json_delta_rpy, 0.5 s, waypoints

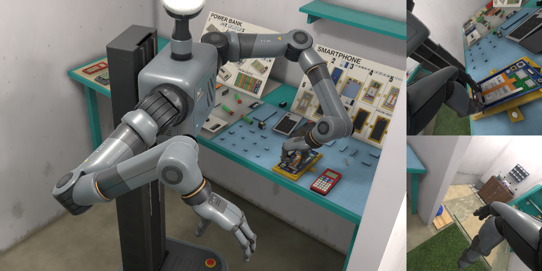R 351 -495 254, 0 0 -100, 100 0 0, 96, tips 17 -13 122, 29 106 123, 6 107 125, -18 107 121. L 434 113 42, 0 0 -100, 98 -20 0, 14, tips 17 -25 124, 25 -68 125, 6 -44 75, -13 -41 67. Base. Camera 520 -1188 1026, -25 78 -57, 95 32 2

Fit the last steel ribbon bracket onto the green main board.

{"right": {"position": {"x": -0.3, "y": -0.2, "z": -0.2}, "thumb": {"thumb_x": 0.0, "thumb_y": 0.1, "thumb_z": 0.0}, "index": {"index_x": 0.0, "index_y": -0.1, "index_z": 0.0}, "middle": {"middle_x": 0.0, "middle_y": -0.1, "middle_z": 0.0}, "ring": {"ring_x": 0.0, "ring_y": -0.1, "ring_z": 0.0}}, "left": {"position": {"x": 0.2, "y": -0.2, "z": 12.2}, "grip": 0.13, "thumb": {"thumb_x": 0.0, "thumb_y": -0.2, "thumb_z": -0.4}, "index": {"index_x": 0.0, "index_y": 1.5, "index_z": -0.1}, "middle": {"middle_x": 0.0, "middle_y": 0.3, "middle_z": -0.3}, "ring": {"ring_x": -0.2, "ring_y": -0.1, "ring_z": -0.7}}}
